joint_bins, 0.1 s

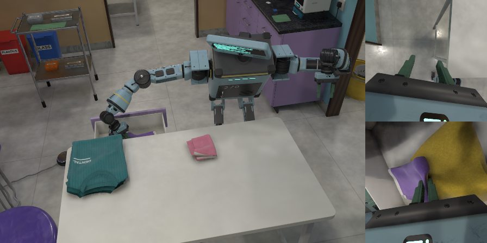R joints 99 90 -103 50 141 -81 -58, 297 -702 690, 9 50 -86, 7 -87 -49, 10. L joints 124 78 -49 123 99 -107 40, 424 384 1028, 37 -3 -93, -9 -100 0, 55. Torso joints 288. Base. Camera 1879 -402 2172, -76 2 -65, 6 100 -5

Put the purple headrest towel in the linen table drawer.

128 127 128 126 128 126 126 19 128 128 128 128 128 128 128 127 128 128 128 128
